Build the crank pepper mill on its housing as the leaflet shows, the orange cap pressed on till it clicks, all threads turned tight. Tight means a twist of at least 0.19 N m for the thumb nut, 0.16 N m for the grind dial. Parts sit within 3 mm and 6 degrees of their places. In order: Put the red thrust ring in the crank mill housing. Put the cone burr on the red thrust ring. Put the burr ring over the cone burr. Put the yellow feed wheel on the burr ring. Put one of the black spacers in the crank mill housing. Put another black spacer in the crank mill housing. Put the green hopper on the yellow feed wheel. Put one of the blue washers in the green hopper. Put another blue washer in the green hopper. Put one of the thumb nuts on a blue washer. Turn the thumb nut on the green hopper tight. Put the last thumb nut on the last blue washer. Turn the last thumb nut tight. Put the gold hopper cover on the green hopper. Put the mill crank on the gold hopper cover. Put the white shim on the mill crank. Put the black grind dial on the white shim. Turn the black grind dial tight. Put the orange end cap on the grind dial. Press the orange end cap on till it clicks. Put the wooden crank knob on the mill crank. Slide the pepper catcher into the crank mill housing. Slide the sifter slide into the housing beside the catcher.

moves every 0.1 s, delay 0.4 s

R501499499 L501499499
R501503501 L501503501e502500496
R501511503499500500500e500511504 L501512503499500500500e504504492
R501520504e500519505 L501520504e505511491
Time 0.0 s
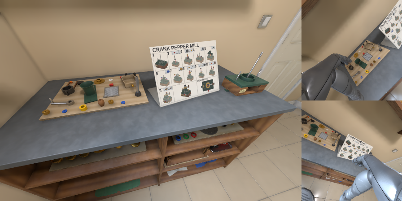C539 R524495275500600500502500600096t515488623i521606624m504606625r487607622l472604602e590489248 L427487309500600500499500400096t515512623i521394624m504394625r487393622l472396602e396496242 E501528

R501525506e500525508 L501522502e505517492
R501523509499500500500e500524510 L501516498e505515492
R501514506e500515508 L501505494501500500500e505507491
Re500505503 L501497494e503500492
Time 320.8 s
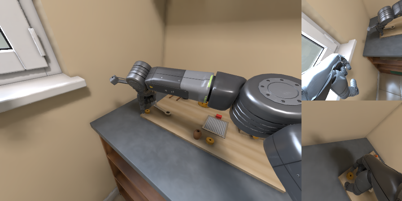C532 R493581359500600500517500599022t515521624i515572626m506543575r490540566l479539560e556533291 L422519280500600500501500400018t517476606i517430608m506456574r490460566l479461559e374527233 E500517

R512511507
R513515506
R506513503500500501500
R502507500
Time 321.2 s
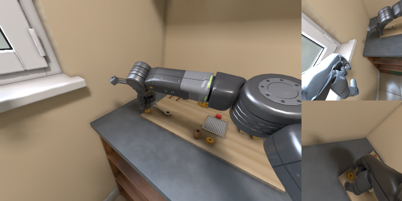C532 R493581360500600500517500599022t515521624i515572626m506543575r490540566l479539560e556533291 L422519280500600500501500400018t517476606i517430608m506456574r490460566l479461559e374527233 E500517

R501502499
hold
hold
hold
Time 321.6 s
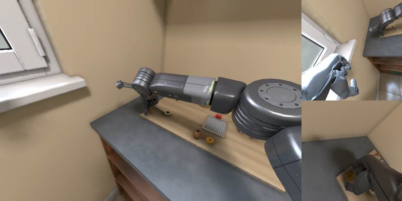C532 R497587362500600500517500599022t515521624i515572626m506543575r490540566l479539560e559535292 L422519280500600500501500400018t517476606i517430608m506456574r490460566l479461559e373527233 E500517

Rt500506500i500494500
hold
Ri500493500
Rt500504500i500493500
Rt500504500i501493500
Rt500501500i500498499
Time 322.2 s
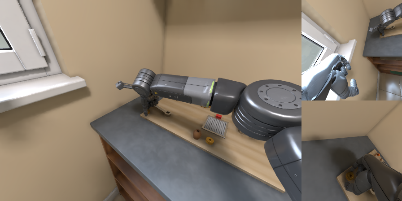C532 R497587362500600500517500599018t515523624i515570626m506543575r490540566l479539560e559536292 L422519280500600500501500400018t517476606i517430608m506456574r490460566l479461559e374527233 E500517

Rt500505499i501494498m500500499r500500499l500500499
Rt501509498i501490497m500500497r500500497l500500498
Rt501513496i502487496l501500497
Rm500500497r500500497
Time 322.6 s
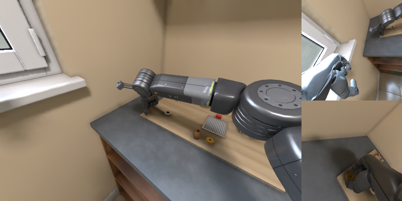C532 R497587362500600500517500599012t515527625i515564626m506543575r490540566l479539560e559536292 L422519280500600500501500400018t517476606i517430608m506456574r490460566l479461559e374527233 E500517

R501496499t501513496m500500497r500500497l501501497
R501491499t501512497m500500497r500500497
R502481496m500500497r500500497l500500498
R504472492m500500497r500500497l500500498
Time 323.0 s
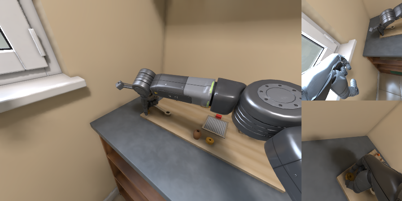C532 R497587362500600500517500599010t515527625i515563626m506543572r490540564l479539558e559536292 L422519280500600500501500400018t517476606i517430608m506456574r490460566l479461559e374527233 E500517

R507463485
R509457478m500500497r500501497l500501498
R511453474
R512453473m500500497l500501498
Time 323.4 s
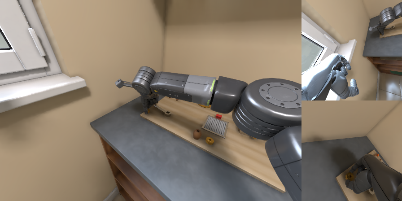C532 R497584361500600500517500599010t515527624i516562625m507544569r490540561l479540555e559535292 L422519280500600500501500400018t517476606i517430608m506456574r490460566l479461559e374527233 E500517

R512453473r499501499e513472483
R512453472e511473483
R512454472m500501499r499501499l500501499
R511456474
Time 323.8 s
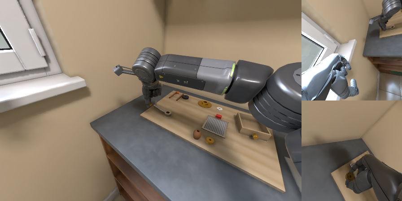C532 R500567353499600500517500599010t515527624i516562625m507544565r490541557l479541552e566524287 L422519280500600500501500400018t517476606i517430608m506456574r490460566l479461559e374527233 E500517

R510461478
R508469482
R506480488
R503490494
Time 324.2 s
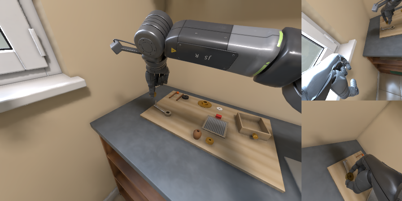C532 R504551344499600500517500599010t515527624i516562625m507544564r490542557l478541551e570516281 L422519280500600500501500400018t517476606i517430608m506456574r490460566l479461559e373527233 E500517

hold
R501499499
hold
hold
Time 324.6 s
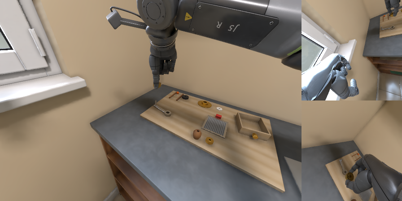C532 R507539337499600500517500599011t515527624i516562625m507545563r490542556l478542551e572510277 L422519280500600500501500400018t517476606i517430608m506456574r490460566l479461559e373527234 E500517

B497496496
B492490490
B486483481
B481476473
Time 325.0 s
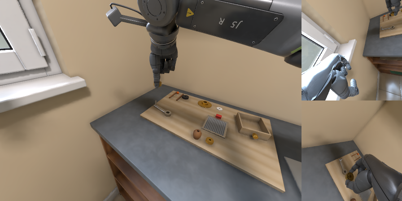C532 R507538337500600500517500599011t515527624i516562625m507545563r490542556l478542551e572510277 L422519280500600500501500400018t517476606i517430608m506456574r490460566l479461559e373527233 E500517

Rt502513497r500501500 B475468466
B470463460
B465458454
B461454448
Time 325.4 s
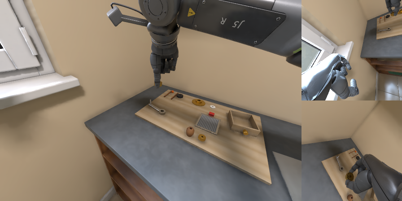C532 R508538336500600500517500599011t515527624i516562625m507545563r490542556l478542551e571510278 L423519280501600500501500400018t517476606i517430608m506456574r490460566l479461559e373527233 E500517

B457450444
B454447440
B453445438
B452444437
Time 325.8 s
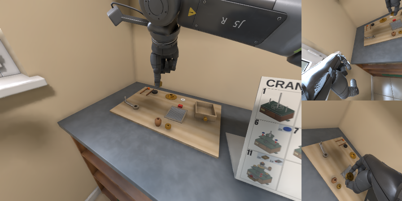C532 R508538336500600500517500599011t516528624i516563625m507545563r490543556l478542551e569510279 L423519280500600500500500400018t517476606i517430608m506456574r490460566l479461559e371527233 E500517

B451443437
B452444438
B454446439
B456449442
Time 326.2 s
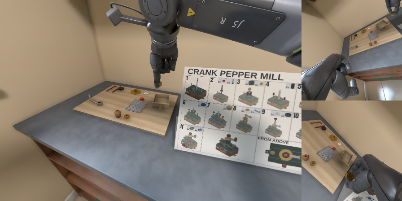C532 R507538336499600500517500599011t516528624i516563625m507545563r490543556l478542551e572510276 L422519280500600500501500400018t517476606i517430608m506456574r490460566l479461559e373527233 E500517

B459452446
B462456451
B467460456
B472466462
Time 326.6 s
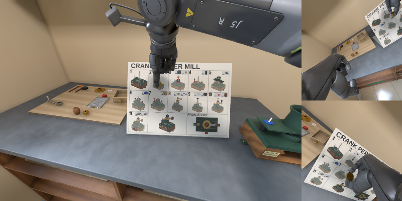C532 R507538336499600500517500599011t516528624i516563625m507545563r490543556l478542551e571510277 L422519280500600500501500400018t517476606i517430608m506456574r490460566l479461559e373527233 E500517

B477472469
B483479476
B489486485
B495493493
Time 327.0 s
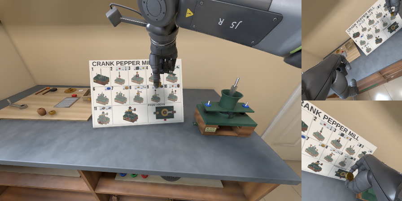C531 R507538337499600500517500599011t516528624i516563625m507545563r490543556l478542551e571510277 L422519280500600500501500400018t517476606i517430608m506456574r490460566l479461559e373527234 E500517

hold
hold
hold
hold
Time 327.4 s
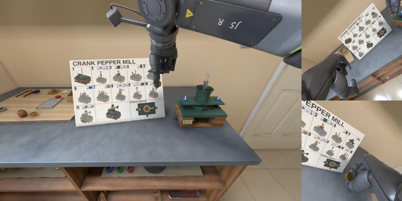C531 R507538337499600500517500599011t516528624i516563625m507545563r490543556l478542551e571510277 L422519280500600500501500400018t517476606i517430608m506456574r490460566l479461559e373527234 E500517

hold
hold
hold
hold
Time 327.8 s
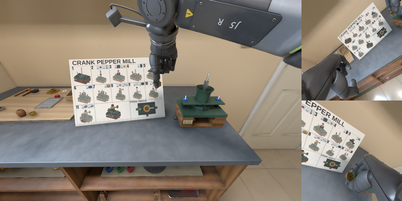C532 R507538337500600500517500599011t516528624i516563625m507545563r490543556l478542551e572510277 L422519280501600500501500400018t517476606i517430608m506456574r490460566l479461559e374527233 E500517

R512495494
R525490488500501500500
R540484482
R548483480499501500500
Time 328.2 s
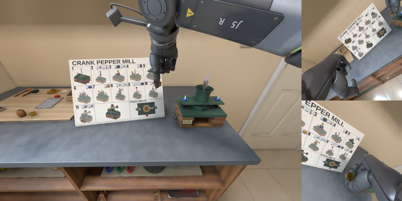C532 R507538337500600500517500599011t516528624i516563625m507545563r490543556l478542551e572510277 L422519280500600500501500400018t517476606i517430608m506456574r490460566l479461559e373527233 E500517

R553483481499501500500
R556485485498502500500
R557489495498502500500
R556494506498502500500
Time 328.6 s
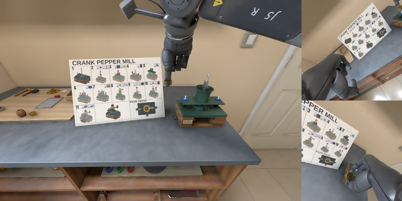C532 R518534332499600500518500598011t516528624i516563625m507545563r490543556l478542551e580509274 L422519280500600500501500400018t517476606i517430608m506456574r490460566l479461559e374527234 E500517

R556500516498502499500e526512490
R554506521499502499500e522513493
R549514526499502500500e518515497
R543522531
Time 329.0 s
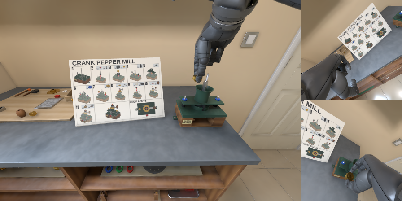C532 R542529329499600498521502598011t516528624i516563625m507545563r490543556l478542551e598512266 L422519280500600500501500400018t517476606i517430608m506456574r490460566l479461559e373527234 E500517

R538528535499501500500
R534530535500501499500
R533530534500502499500
R530529532
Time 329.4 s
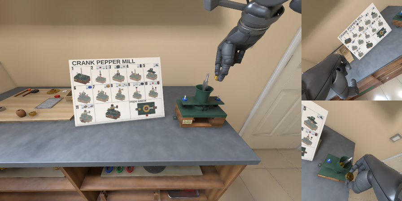C532 R561535339499600496523504597011t516528624i516563625m507545563r490543556l478542551e606518265 L422519280500600500501500400018t517476606i517430608m506456574r490460566l479461559e373527234 E500517

R522527523
R513524513
R505514505
hold
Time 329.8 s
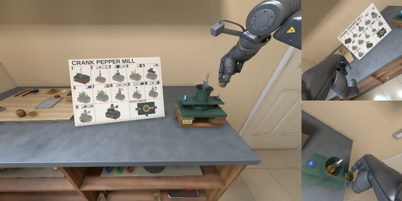C532 R574547353500600495524505597011t516528624i516563625m507545563r490543556l478542551e607525268 L422519280500600500501500400018t517476606i517430608m506456574r490460566l479461559e373527233 E500517

R500499499
hold
hold
R501500499
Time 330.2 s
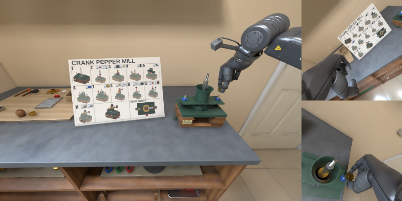C532 R578554357500600495524505597011t516528624i516563625m507545563r490543556l478542551e608529269 L422519280500600500501500400018t517476606i517430608m506456574r490460566l479461559e373527233 E500517

R500502499
R500504498501501499500
R500505498
R500505498501500498500
R500505499
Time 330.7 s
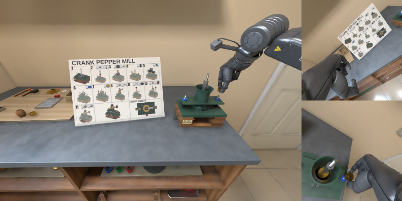C532 R578554357500600495525505597011t516528624i516563625m507545563r490543556l478542551e609529269 L422519280500600500501500400018t517476606i517430608m506456574r490460566l479461559e373527233 E500517

R500504499501500499500
R500503499
R500503499
R500503499
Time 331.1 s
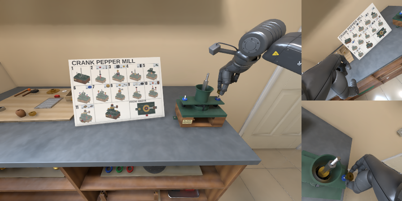C532 R578556356502600496525503597011t516528624i516563625m507545563r490543556l478542551e609530269 L422519280500600500501500400018t517476606i517430608m506456574r490460566l479461559e373527233 E500517

R500504499
R500505499
R501505499
R501505499
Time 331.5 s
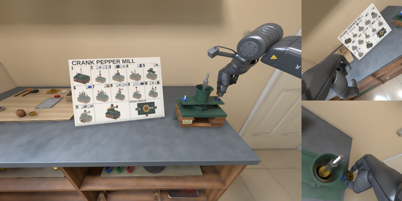C532 R577558356502600497525502597011t516528624i516563625m507545563r490543556l478542551e610531269 L422519280500600500501500400018t517476606i517430608m506456574r490460566l479461559e373527233 E500517

R501504499
hold
hold
Rt501510498i501491498
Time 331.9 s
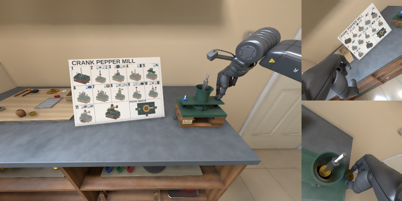C532 R578561356502600497525502597011t516528624i516563626m507545563r490543556l478542551e611532269 L422519280500600500501500400018t517476606i517430608m506456574r490460566l479461559e373527233 E500517

Rt500503499i500497499
Rt500499500i500501500
Rt500499500i500501500
Rt500498500i500502500
Rt500498500i500502500
R500499498t500494500i500507500m500500502r500499501l500499501
Rt500494500i500508500m500499506r500499504
Rt500496500m500498507l501498505
Rm500499507r500499507l501499503
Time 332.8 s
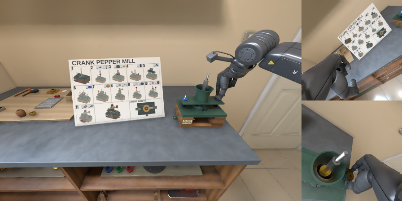C532 R578561357502600497525503597014t516525624i515565626m507545563r490543556l478542551e611532269 L422519280500600500501500400018t517476606i517430608m506456574r490460566l479461559e373527233 E500517

R500498498m499500505l501499506
R498498491502500501500r500499505
R498498482503500502500m500501502r500500502l500499504
R507498477503500502500t499500500r500500502l500500502
